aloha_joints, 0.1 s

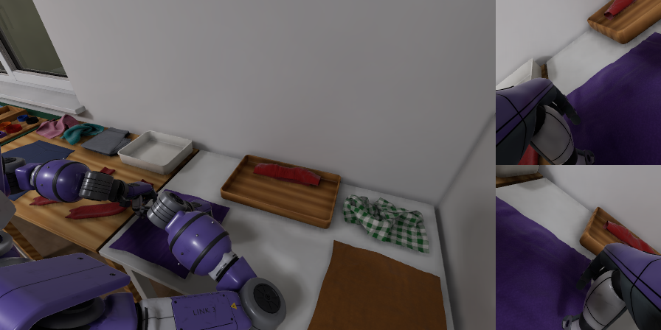R joints 78 40 -59 129 26 -96 67, 475 -100 827, 2 0 -100, 100 -1 2, 26, tips 15 19 124, 15 75 125, 6 44 75, -10 40 66. L joints 99 46 -83 130 33 -87 83, 474 99 827, 2 0 -100, -100 0 -2, 26, tips 15 -19 124, 15 -76 125, 6 -44 74, -10 -40 66. Torso joints 344. Base. Camera 71 -467 1468, 72 34 -61, 41 -91 -3
[1.728, 0.799, -1.453, 2.266, 0.580, -1.526, 1.443, 0.27, 0.015, -0.019, 0.124, 0.015, -0.076, 0.125, 0.006, -0.044, 0.074, -0.010, -0.040, 0.066, 1.357, 0.705, -1.032, 2.260, 0.457, -1.682, 1.178, 0.27, 0.015, 0.019, 0.124, 0.015, 0.075, 0.125, 0.006, 0.044, 0.075, -0.010, 0.040, 0.066, 0.344, 0.000, 0.000, 0.000]

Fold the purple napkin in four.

[1.705, 0.798, -1.466, 2.253, 0.549, -1.507, 1.445, 0.27, 0.015, -0.018, 0.124, 0.015, -0.075, 0.125, 0.006, -0.044, 0.074, -0.010, -0.040, 0.066, 1.334, 0.709, -1.045, 2.247, 0.430, -1.652, 1.178, 0.27, 0.015, 0.018, 0.124, 0.015, 0.076, 0.125, 0.006, 0.044, 0.075, -0.010, 0.041, 0.066, 0.344, 0.000, 0.000, 0.000]
